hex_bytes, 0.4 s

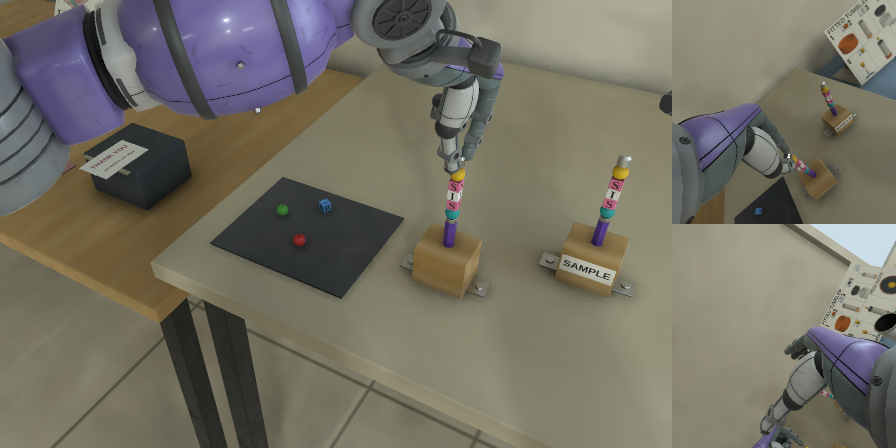R 232 166 299, -33 -12 94, 93 10 34, 96, tips 15 -12 123, 21 106 124, 4 106 125, -13 107 122. L 113 333 499, 2 100 2, -65 3 -76, 4, tips 16 -32 125, 16 -58 126, 6 -45 75, -10 -41 66. Camera 500, -2 64 76, 100 3 0

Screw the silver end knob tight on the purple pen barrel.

800800800800800800000800800800800800800800800800800800800800800800800800800FF27E67D07FC80D8247F4800800800800800800
